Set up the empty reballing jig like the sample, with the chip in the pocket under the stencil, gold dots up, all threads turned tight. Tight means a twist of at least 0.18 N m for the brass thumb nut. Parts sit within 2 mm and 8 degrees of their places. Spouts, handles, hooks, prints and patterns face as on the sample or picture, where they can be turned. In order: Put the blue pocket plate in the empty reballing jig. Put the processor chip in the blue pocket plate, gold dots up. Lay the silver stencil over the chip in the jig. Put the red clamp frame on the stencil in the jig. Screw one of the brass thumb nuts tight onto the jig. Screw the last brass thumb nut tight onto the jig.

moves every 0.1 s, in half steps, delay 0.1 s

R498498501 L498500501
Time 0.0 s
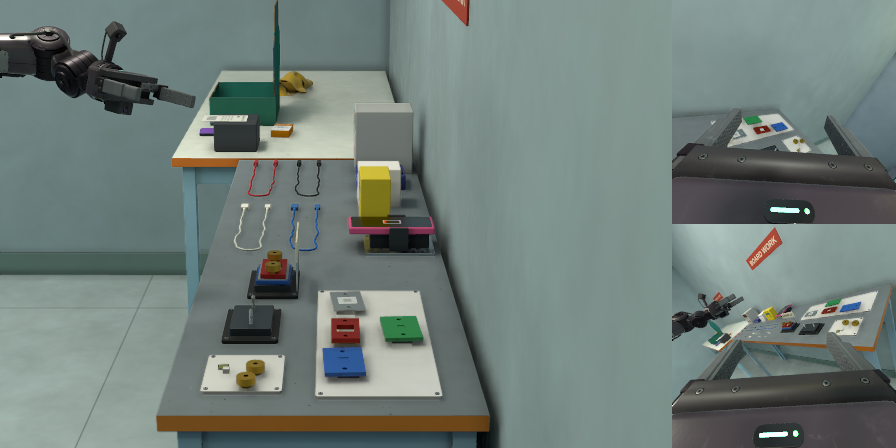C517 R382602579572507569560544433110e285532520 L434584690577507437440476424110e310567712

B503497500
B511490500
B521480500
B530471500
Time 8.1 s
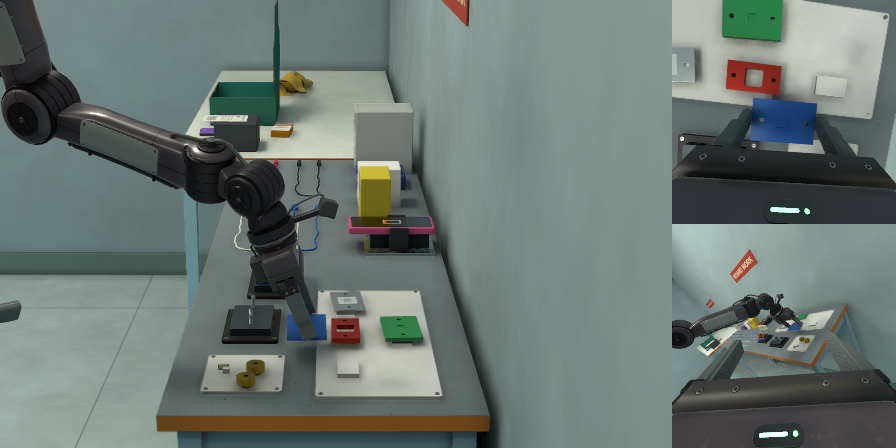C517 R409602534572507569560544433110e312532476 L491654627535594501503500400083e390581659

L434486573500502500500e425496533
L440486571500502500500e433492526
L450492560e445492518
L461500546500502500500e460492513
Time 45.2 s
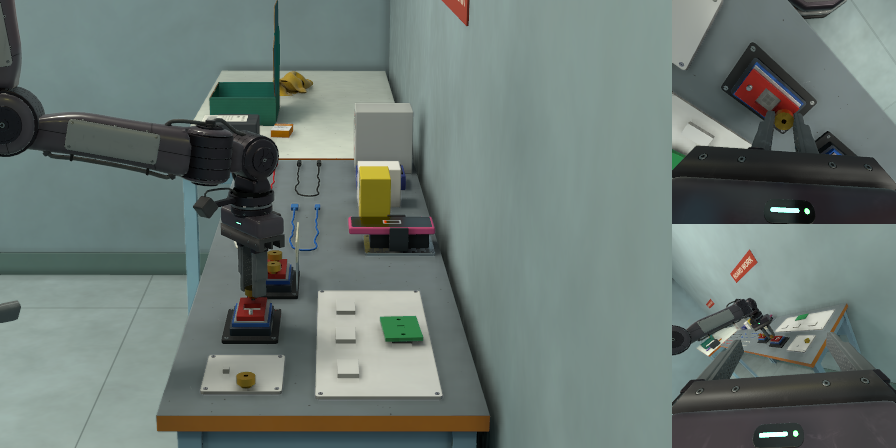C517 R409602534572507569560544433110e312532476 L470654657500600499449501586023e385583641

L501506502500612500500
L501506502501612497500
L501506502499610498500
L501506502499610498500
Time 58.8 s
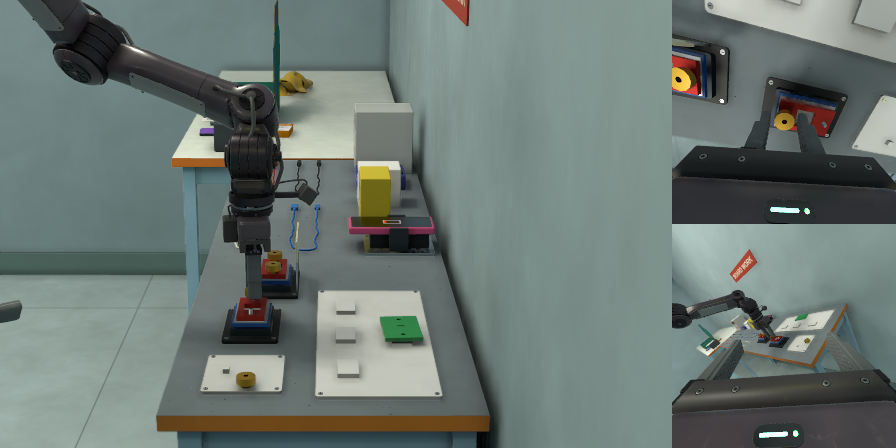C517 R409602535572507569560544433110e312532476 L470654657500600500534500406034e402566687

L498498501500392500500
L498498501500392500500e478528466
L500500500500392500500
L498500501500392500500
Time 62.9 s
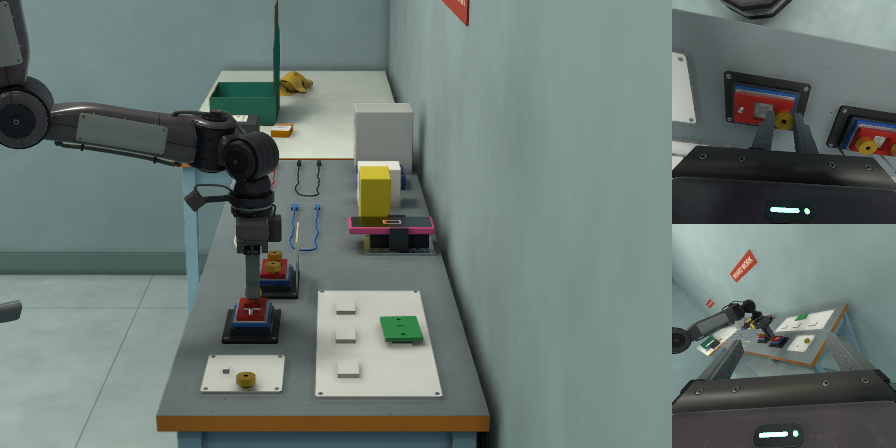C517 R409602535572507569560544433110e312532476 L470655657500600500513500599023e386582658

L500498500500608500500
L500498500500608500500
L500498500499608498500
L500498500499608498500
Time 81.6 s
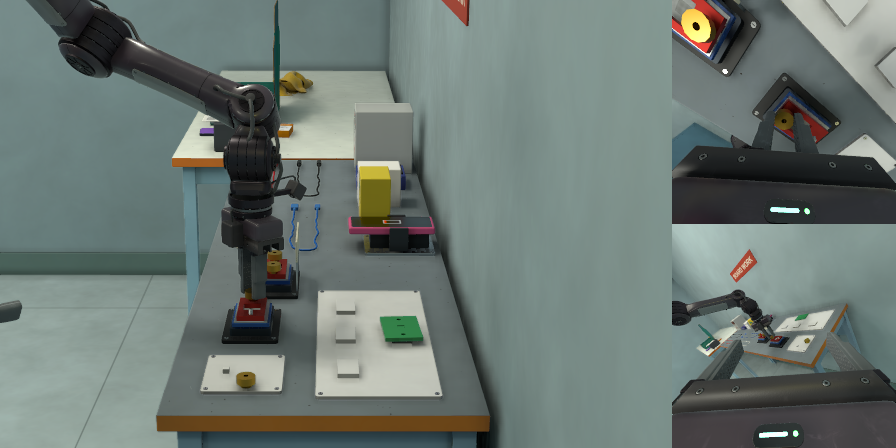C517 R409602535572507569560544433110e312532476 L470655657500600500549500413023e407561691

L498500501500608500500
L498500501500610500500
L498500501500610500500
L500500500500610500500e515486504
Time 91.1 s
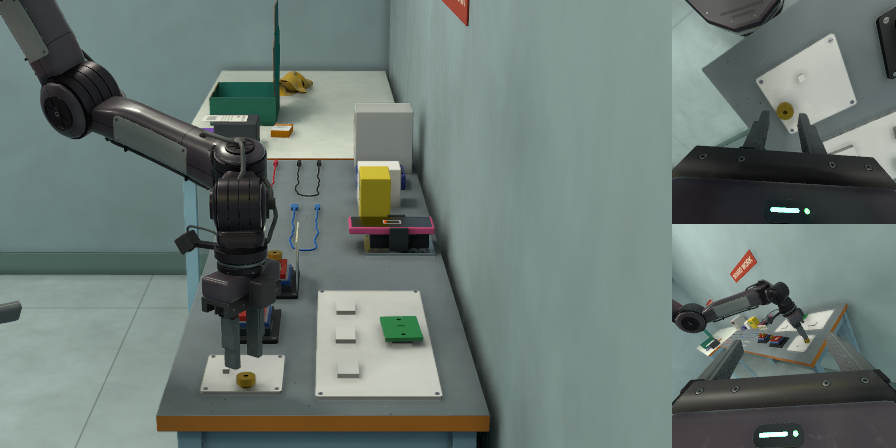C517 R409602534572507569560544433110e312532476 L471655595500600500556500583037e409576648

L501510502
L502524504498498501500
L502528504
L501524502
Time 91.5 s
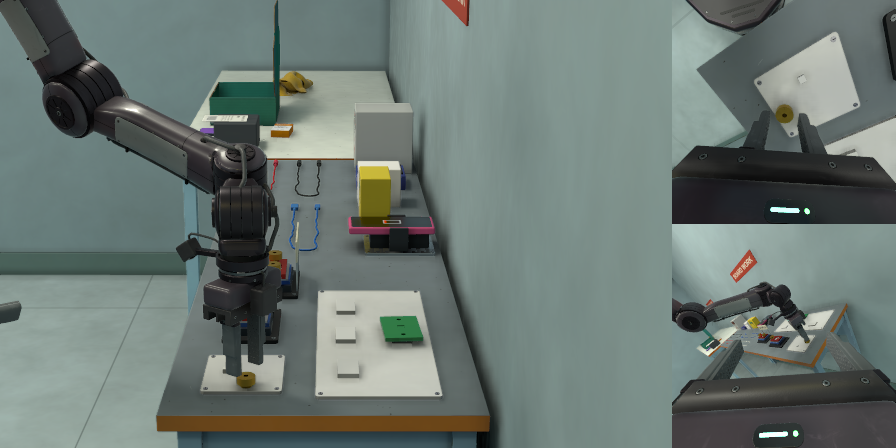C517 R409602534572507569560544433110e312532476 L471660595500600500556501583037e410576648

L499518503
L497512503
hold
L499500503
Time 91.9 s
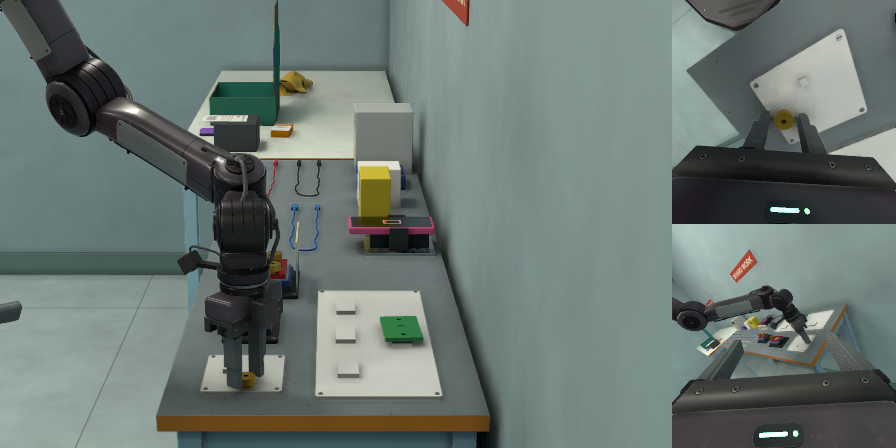C517 R409602534572507569560544433110e312532476 L471663595500600500556500583037e411575648

hold
hold
L498498501500500500463
hold
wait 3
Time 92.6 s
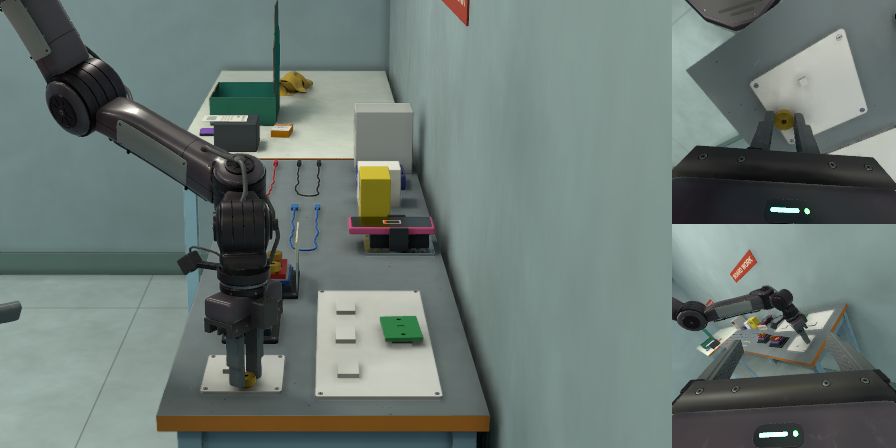C517 R409602534572507569560544433110e312532476 L471663595500600500556500583025e411575647

hold
L499498503
L499490503
L500482509500496500500
L497478528500472500500
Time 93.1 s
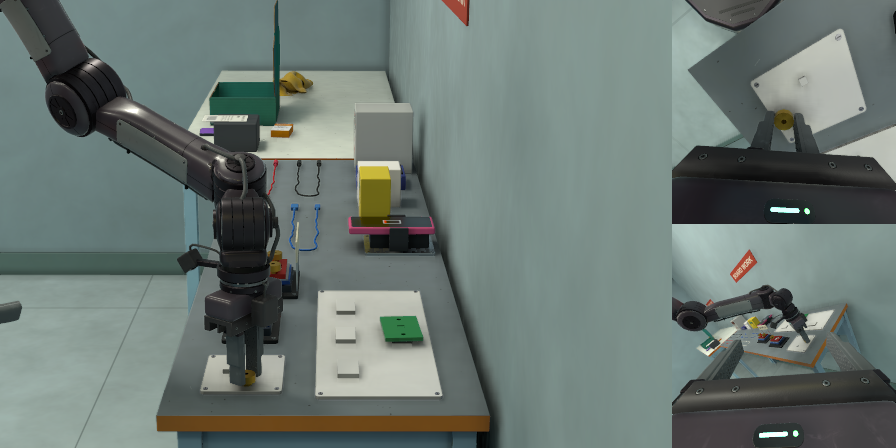C517 R409602534572507569560544433110e312532476 L471661596500600500555500584025e410576648

L496476545500446500500
L496478559500428500500
L495484563500418500500
L496486565500414500500
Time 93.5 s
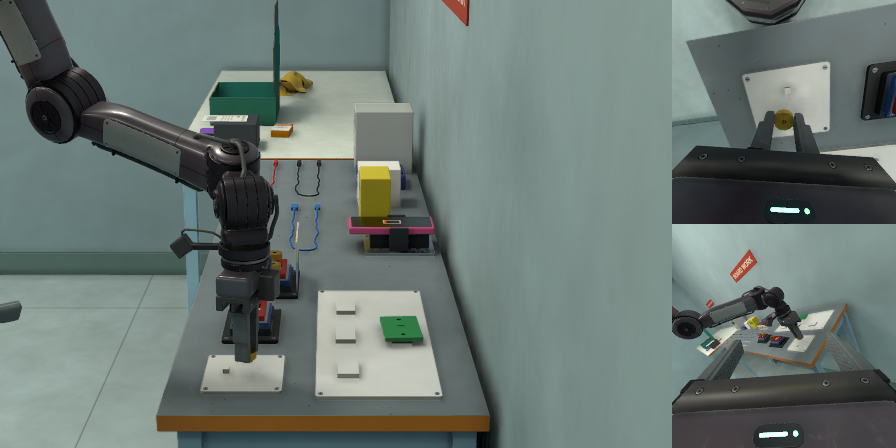C517 R409602534572507569560544433110e312532476 L471657605500600499515501599025e403579650

L498486564502414499500
L498486564502416499500
L496486565500414500500
L496486565500414500500
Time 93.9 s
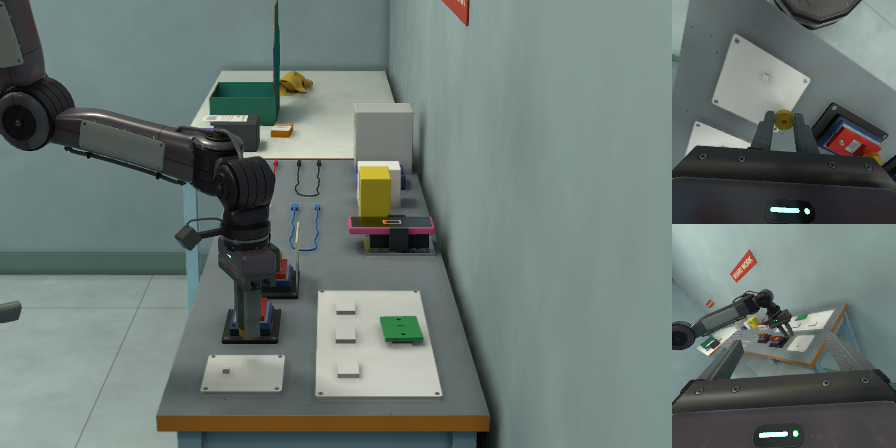C517 R409602534572507569560544433110e312532476 L470654621500600500444500583025e389582650

L495486563500416500500
L496484565502414499500
L498486564502416499500
L498494560500430500500
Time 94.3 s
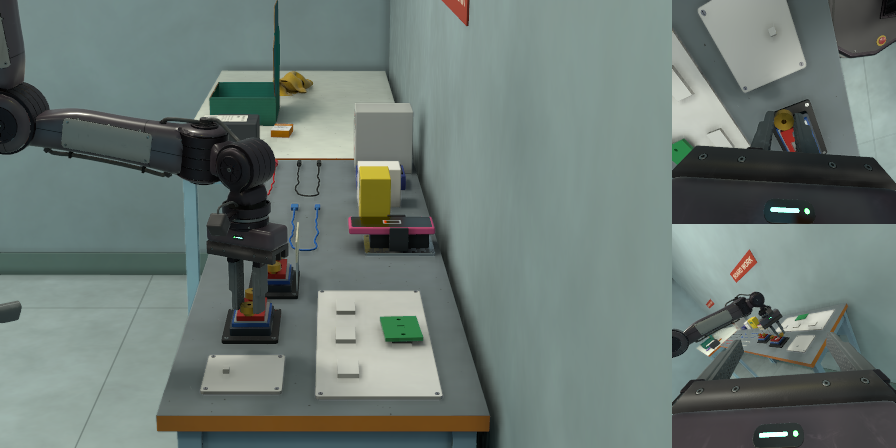C517 R409602534572507569560544433110e312532476 L470651635500600500405500531025e382583649

L499502551500446500500
L497508532500472500500
L498512514500492500500
hold
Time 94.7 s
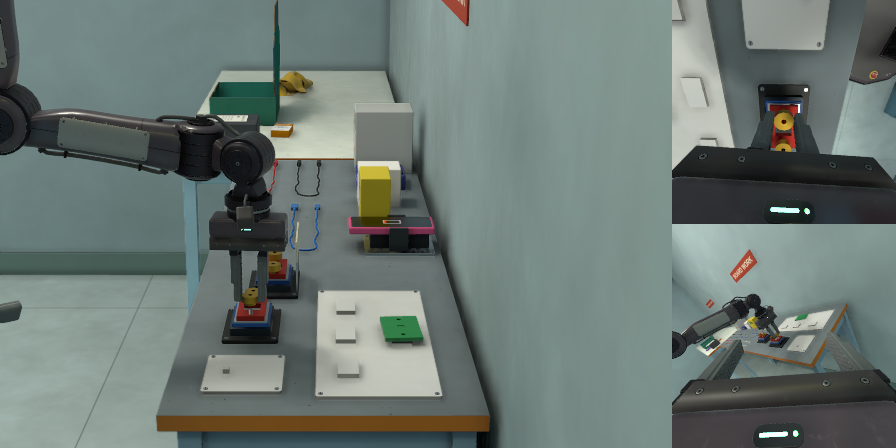C517 R409602534572507569560544433110e312532476 L469652642500600500400500507025e381583648

hold
hold
hold
L499502503
L500506504
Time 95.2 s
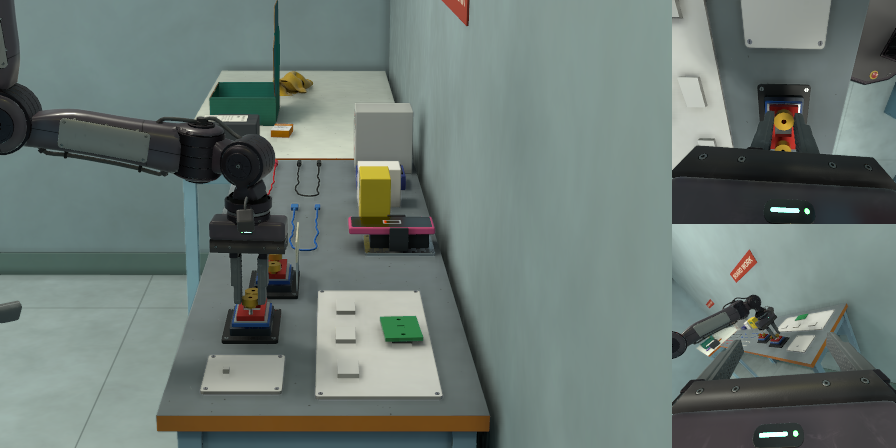C517 R409602534572507569560544433110e312532476 L470653642500600500400500507025e381583649

L499506503
L499506503
L498508501
L499506503499502498500
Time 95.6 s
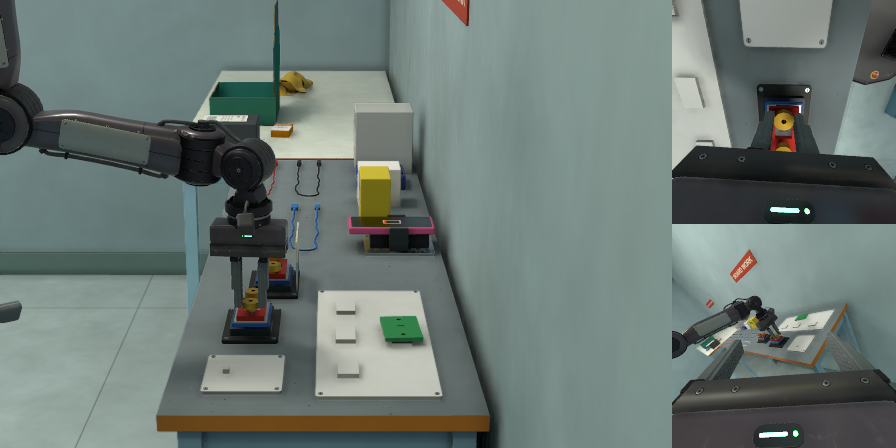C517 R409602534572507569560544433110e312532476 L470654642500600500400500507025e381583649

L499506503500512500500
L499506503500530500500
L499506503500564500500
L499506503500594500500e517496528
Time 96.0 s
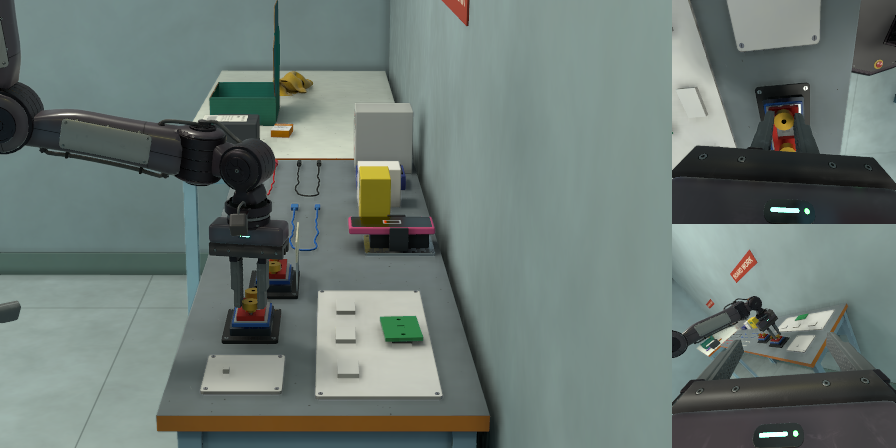C517 R409602534572507569560544433110e312532476 L470654642500600500405500532025e382583650

L499506503500608500500
L499506503500610500500
L501506502502610499500
L501506502502610499500
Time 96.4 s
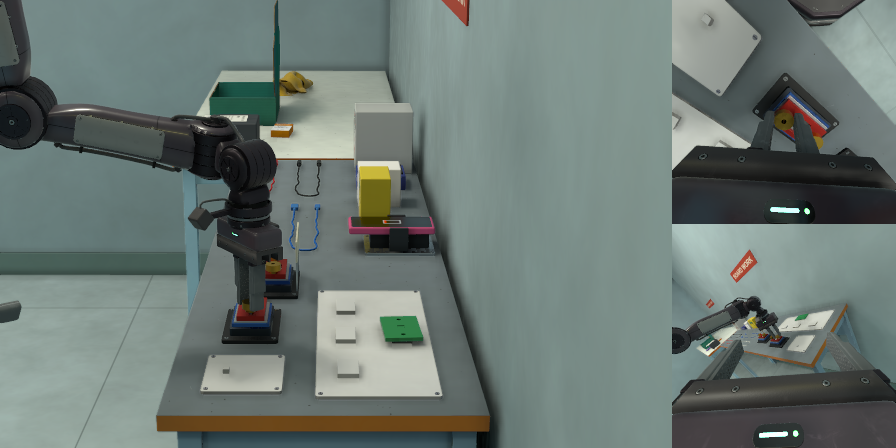C517 R409602534572507569560544433110e312532476 L470654642500600500458500591025e387582656

L501506502500610500500
L500506500500610500500
L500506500500610500500e538480555
L500506500500610500500
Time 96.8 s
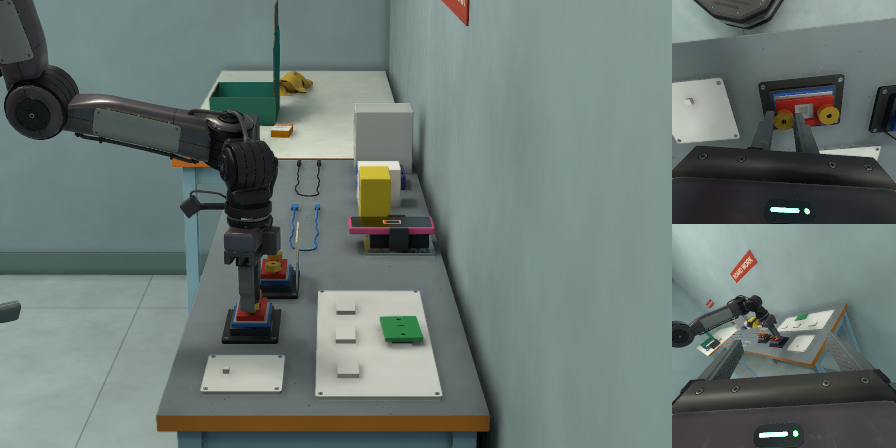C517 R409602534572507569560544433110e312532476 L470654642500600501528499596025e392580662

L500506500500610500500
L500506500500610500500
L500506500500610500500
L500506500498612501500
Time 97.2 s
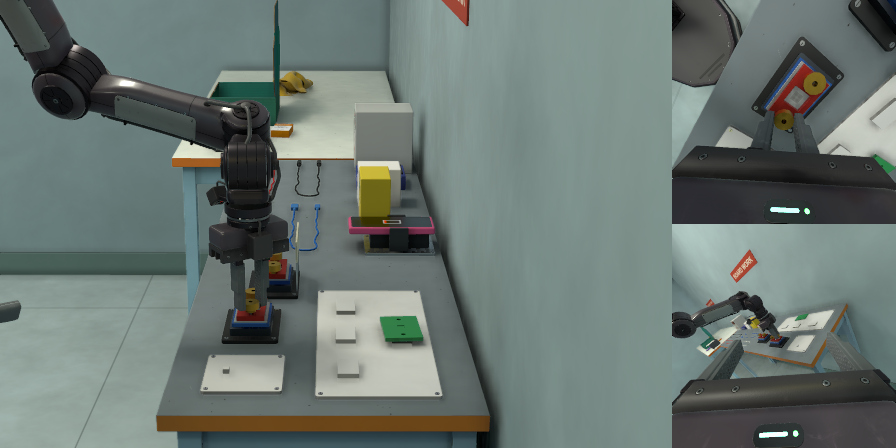C517 R409602534572507569560544433110e312532476 L470654643500600501594499535025e402573676

L498506501498610501500
L498506501500610500500
L498506501500610500500
L498506501500610500500e519478518
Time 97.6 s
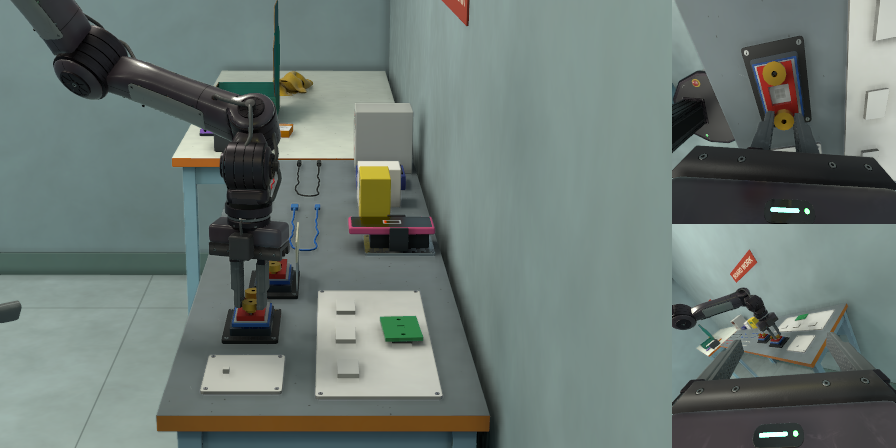C517 R409602534572507569560544433110e312532476 L470654642500600500593500464025e407568681

L498504501499610498500
L498504501500610500500
L498504501500610500500
L498504501500610500500
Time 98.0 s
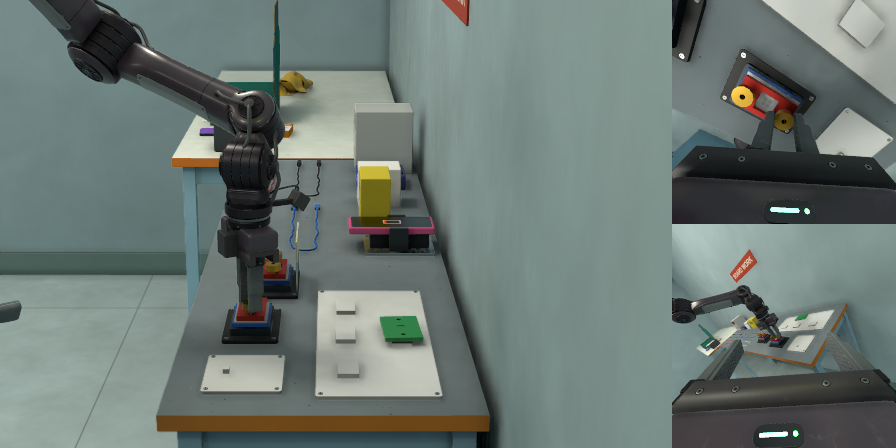C517 R409602534572507569560544433110e312532476 L470654642500600500537500407024e412563685

L498504501500610500500
L498504501500610500500
L498504501500610500500
L498504501500612500500e515484504
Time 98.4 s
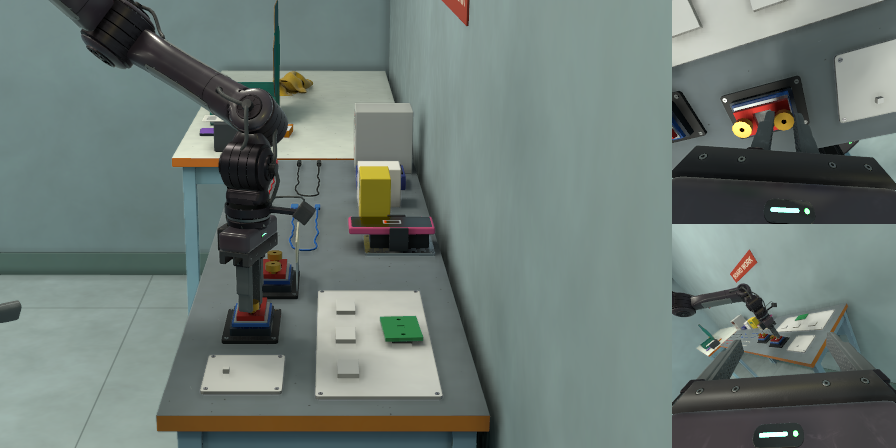C517 R409602534572507569560544433110e312532476 L470654642500600500447500415024e418556688

L498504501500610500500
L498504501500610500500
L498504501500610500500
L498504501500604500500
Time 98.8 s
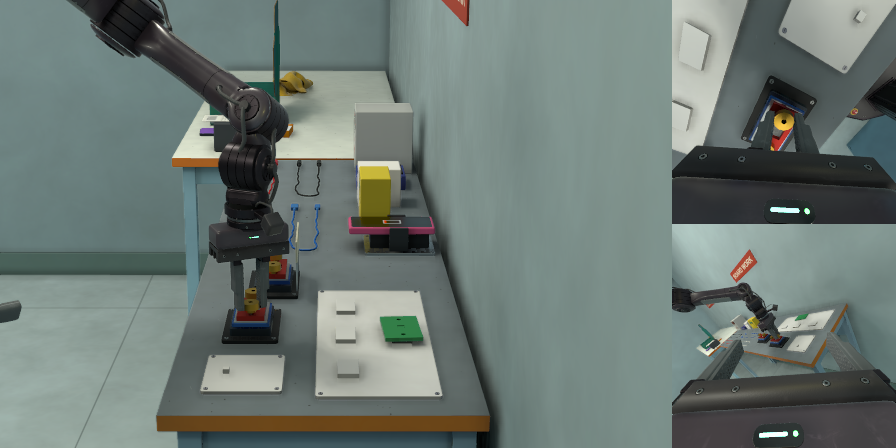C517 R409602534572507569560544433110e312532476 L470654642500600500404500471024e420553689

L498504501500566500500
hold
hold
hold
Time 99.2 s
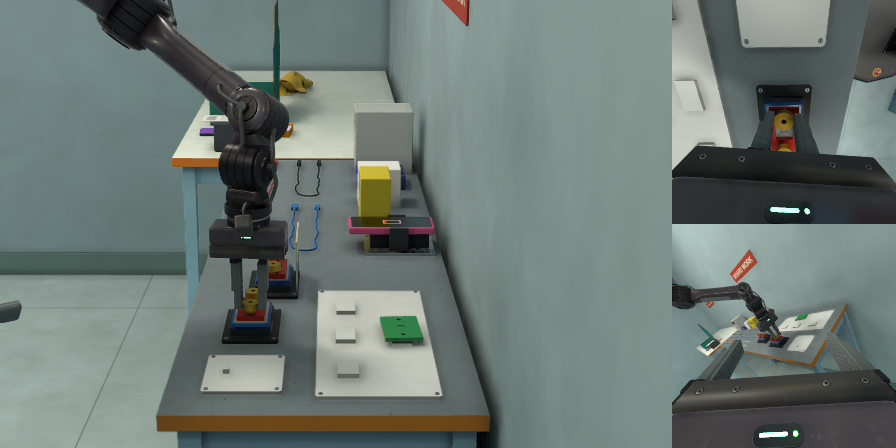C517 R409602534572507569560544433110e312532476 L470654642500600500400500509024e422550689

L498504501500500500510
hold
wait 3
L498500501
L498496501500494500500
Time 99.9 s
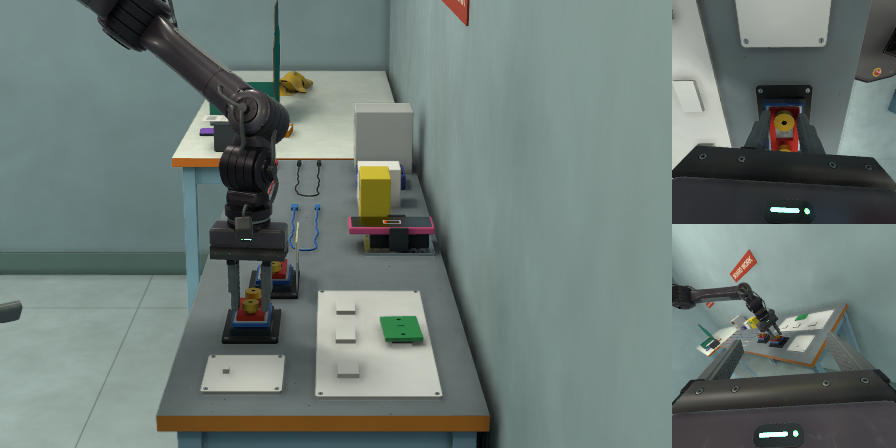C517 R409602534572507569560544433110e312532476 L470655642500600500400500510034e422551689

L498494501500480500500
L498494501500454500500
L497496499500420500500
L498498501500398500500
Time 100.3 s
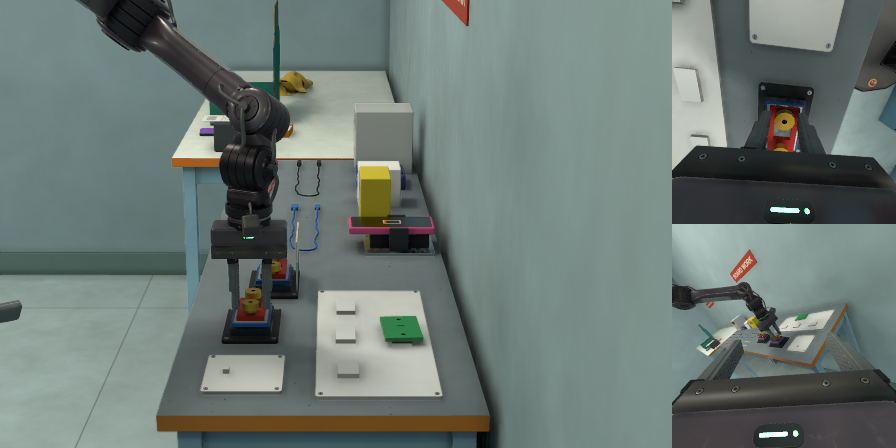C517 R409602535572507569560544433110e312532476 L470654643500600500401500483034e421552689

L498500501500392500500e480524494
L498500501499390498500
L498500501500390500500
L498498501500392500500
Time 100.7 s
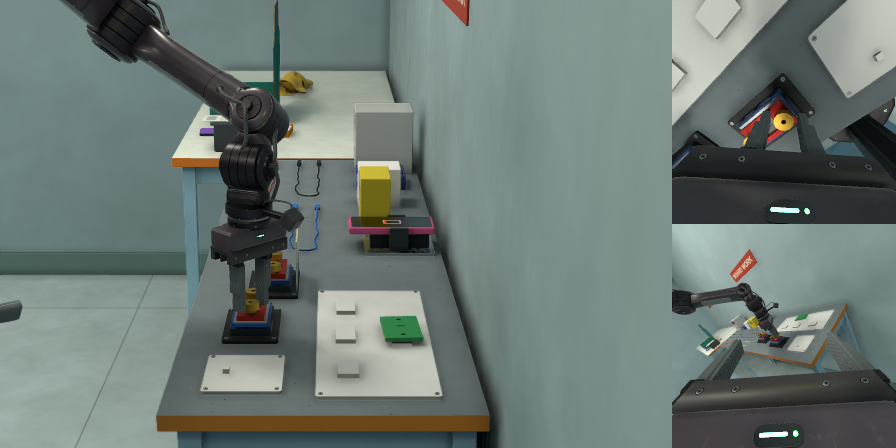C517 R409602534572507569560544433110e312532476 L470654642500600500437500423034e418556688

L498498501500392500500
L498500501500392500500
L498500501500390500500
L498498501500390500500e477528484
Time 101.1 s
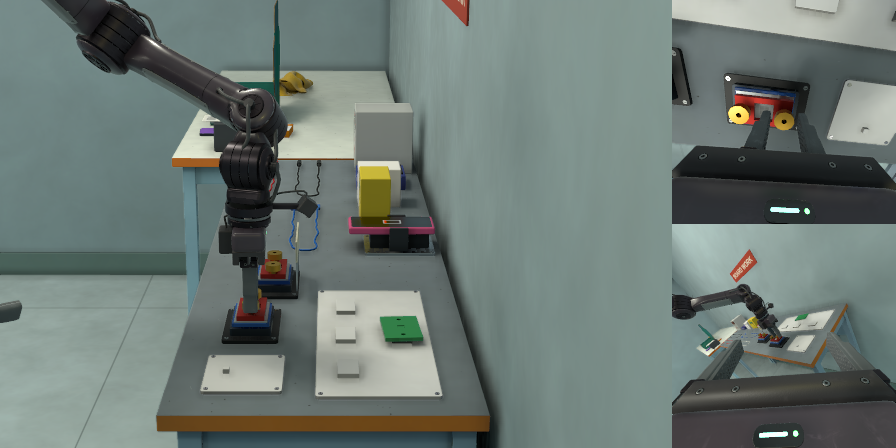C517 R409602534572507569560544433110e312532476 L470654642500600500514500401034e414560686

L498498501500392500500
L498500501500392500500
L498500501500392500500
L498500501500392500500
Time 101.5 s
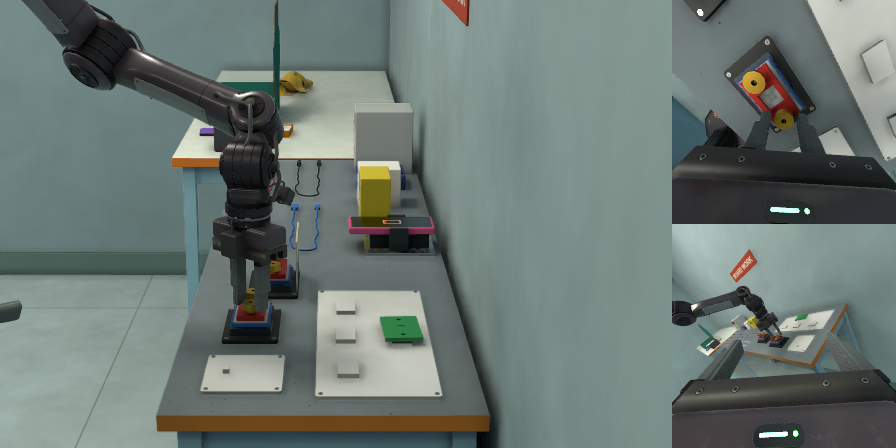C517 R409602534572507569560544433110e312532476 L470654642500600500583500444034e409566683

L498500501502390499500e474528470
L498498501502390499500
L498498501500392500500
L500498500500392500500
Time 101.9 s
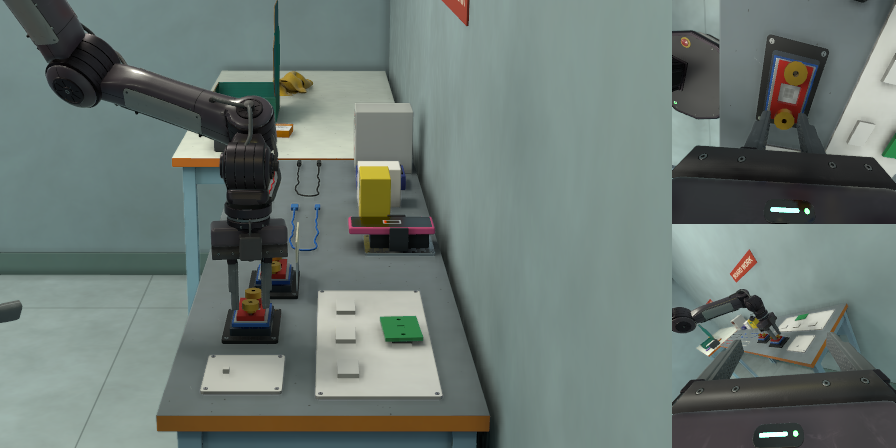C517 R409602534572507569560544433110e312532476 L470654642500600500597500523034e403571678

L498500501500392500500
L498500501499392498500e467528456
L498500501499392498500
L498500501500392500500
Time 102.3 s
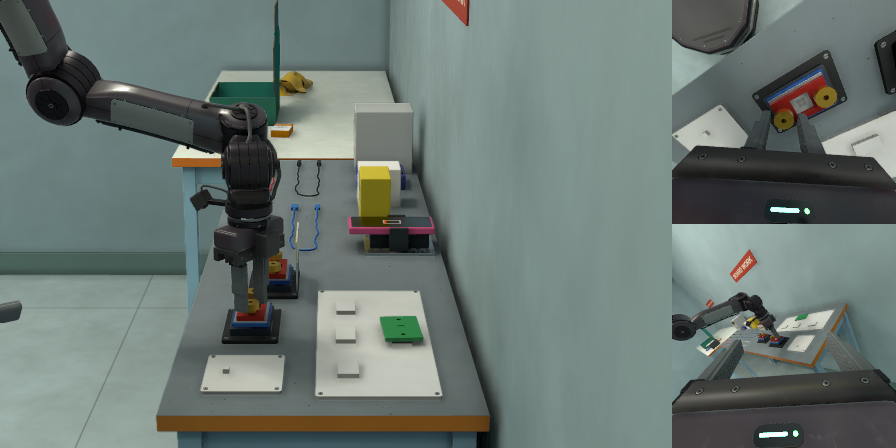C517 R409602534572507569560544433110e312532476 L470654642500600500539500592034e394579667

L499498503500392500500
L498498501500392500500
L498500501500392500500
L501498502500392500500
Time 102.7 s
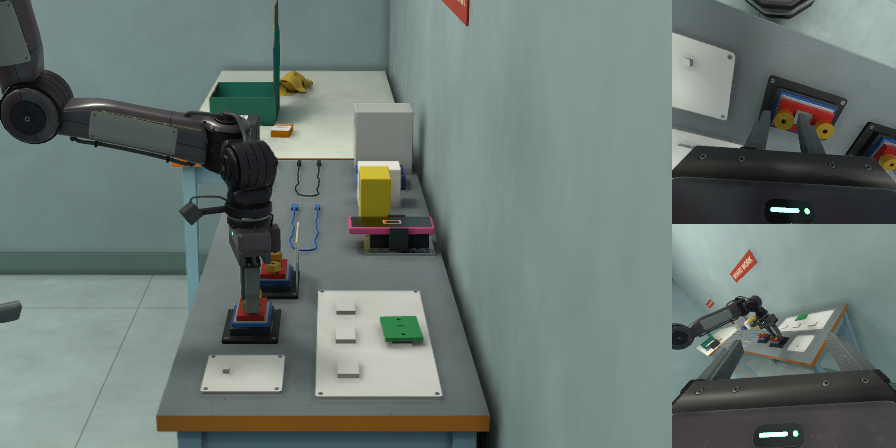C517 R409602534572507569560544433110e312532476 L470654642500600500459500591034e387582657

L499498503502392499500
L498498501501418497500
L498500501499462498500
hold
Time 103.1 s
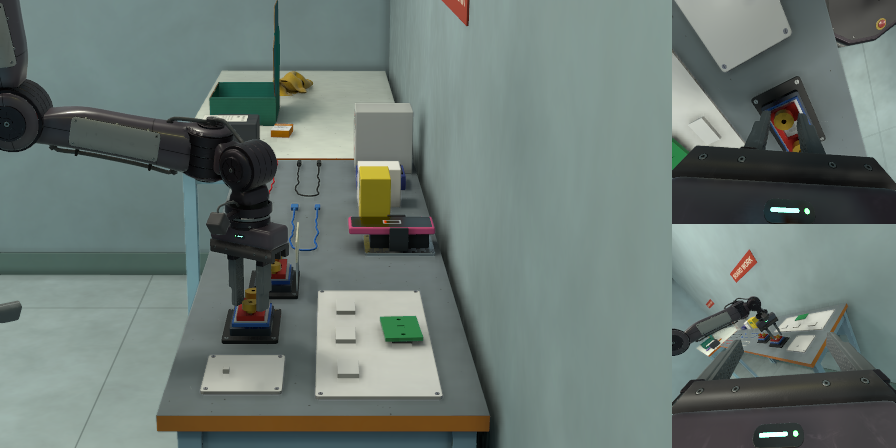C517 R409602534572507569560544433110e312532476 L469654642500600500410500544034e383583652

hold
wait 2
L499500503500500500466
hold
hold
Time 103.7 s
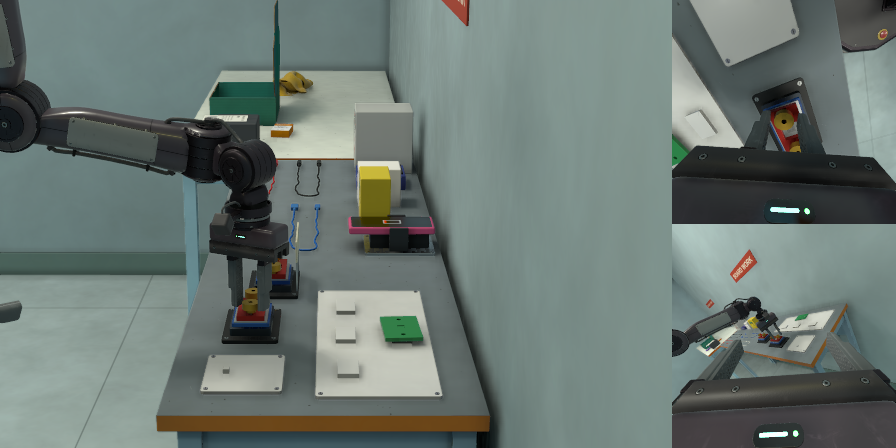C517 R409602534572507569560544433110e312532476 L470654642500600500410500543034e383583652

L498498501
hold
hold
L498498501500502500500
L498498501500514500500
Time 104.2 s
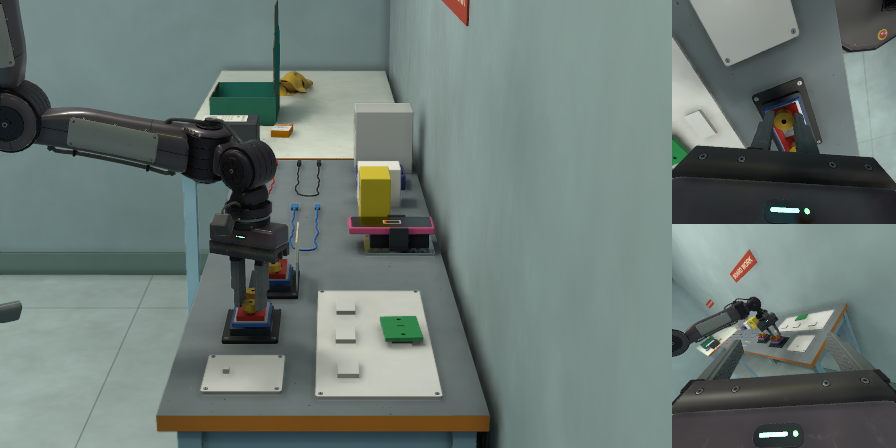C517 R409602534572507569560544433110e312532476 L470654642500600500410500544025e383583652

L498498501500532500500
L498498501502564499500
L498498501502592499500e526492530
L500498500500606500500
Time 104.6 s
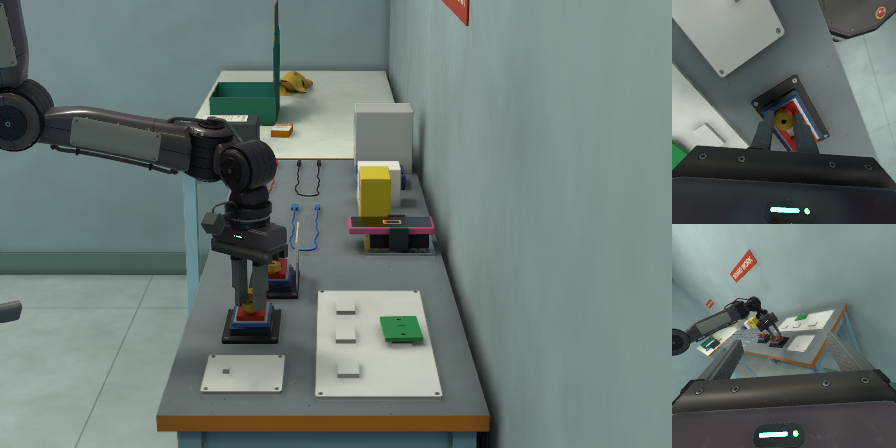C517 R409602534572507569560544433110e312532476 L470654642500600501431500573025e386582656

L500498500500608500500
L500498500500608500500
L500498500500608500500
L500498500500608500500
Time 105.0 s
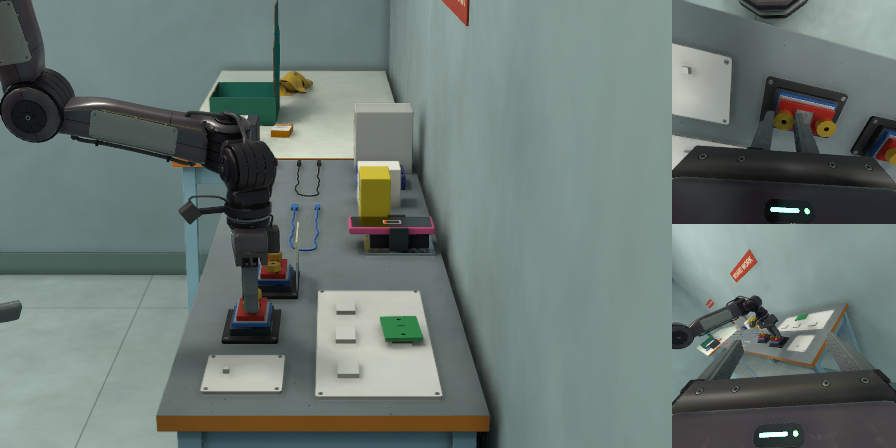C517 R409602535572507569560544433110e312532476 L469654642500600500496500600025e391580662

L500498500500608500500
L500498500502608499500
L500498500499608498500
L500498500500608500500
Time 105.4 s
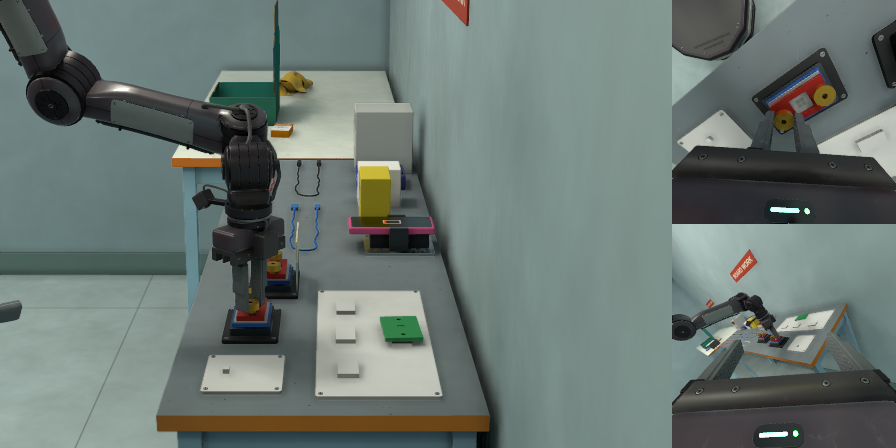C517 R409602535572507569560544433110e312532476 L470654643500600500578500563025e400574674

L500498500500608500500
L498498501500608500500
L498498501500608500500
L498498501500608500500
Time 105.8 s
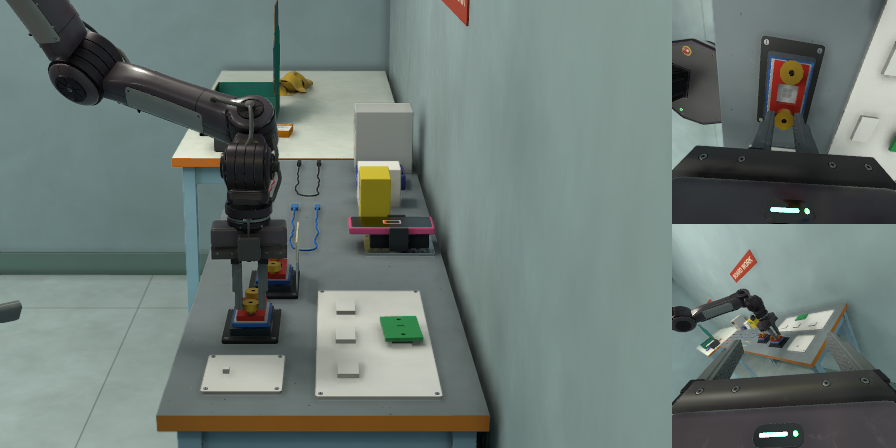C517 R409602534572507569560544433110e312532476 L470654642500600500600500495023e406569680

L499498503500608500500
L501498502500608500500
L501498502500608500500
L501498502500608500500
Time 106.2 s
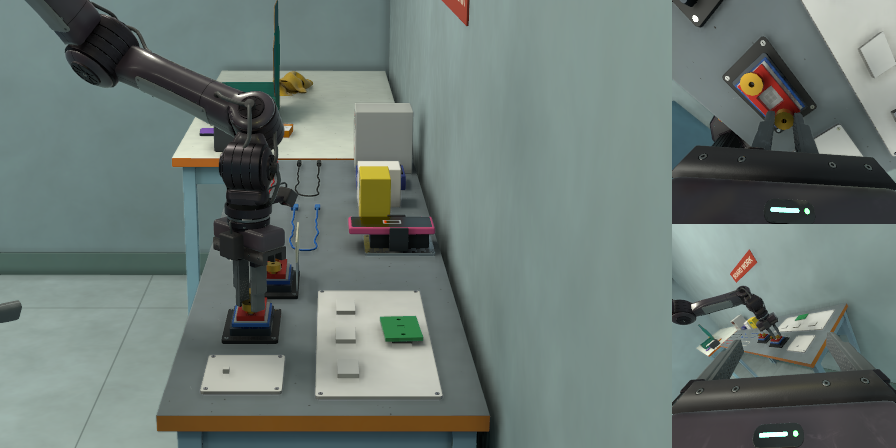C517 R409602534572507569560544433110e312532476 L469655642500600500556500417023e412562685

L500498500500608500500e518482507
L500498500500608500500
L500498500500608500500
L500498500500608500500
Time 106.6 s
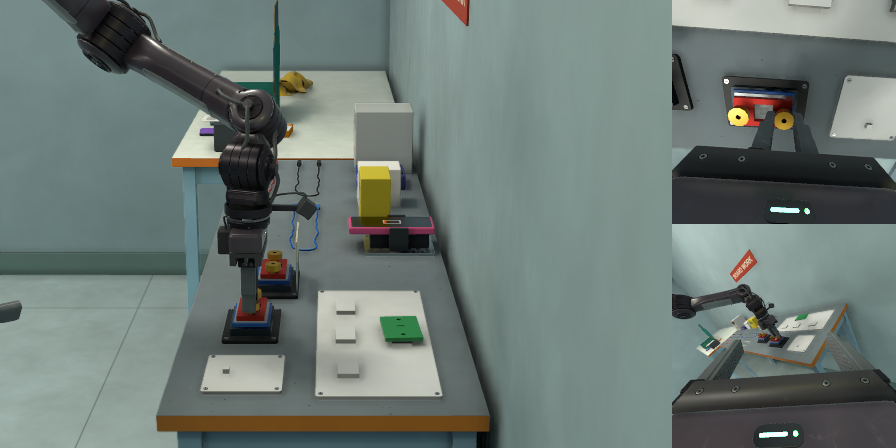C517 R409602535572507569560544433110e312532476 L469655643500600500477500403023e416557688

L500498500500608500500
L500498500500610500500
L500498500500610500500
L500498500500608500500
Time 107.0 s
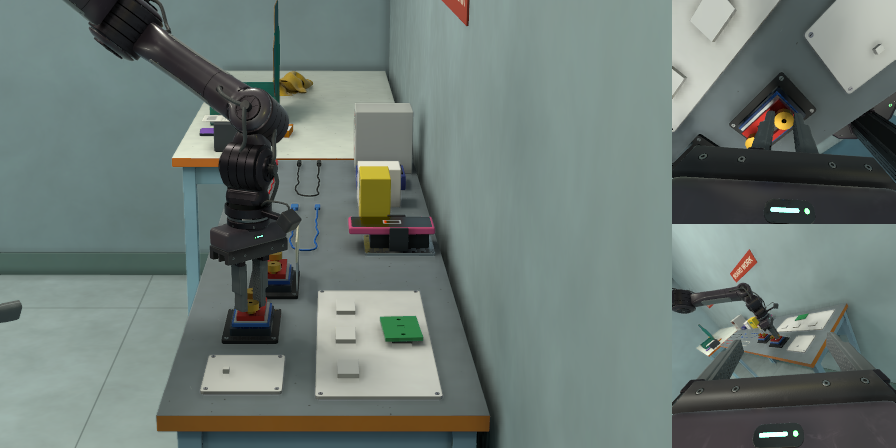C517 R409602535572507569560544433110e312532476 L469655643500600500419500442023e420554689

L500498500500604500500
L499498498500578500500
L499498498500550500500e504498498
L499498498500538500500
